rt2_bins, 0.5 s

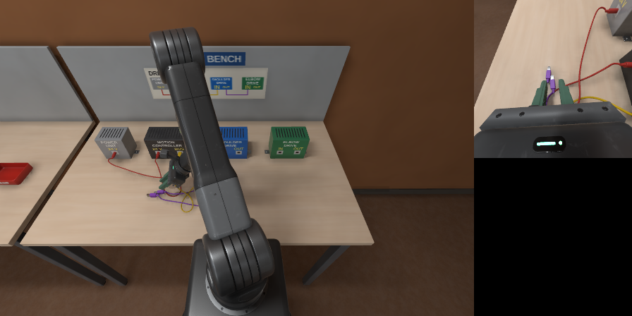R 415 295 64, -9 71 -69, 99 13 1, 22. Base. Head 0 48. Camera -89 1 777, 67 0 -74, 0 -100 0

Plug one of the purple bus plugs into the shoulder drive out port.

0 127 131 121 128 128 130 203 128 128 128 128 128
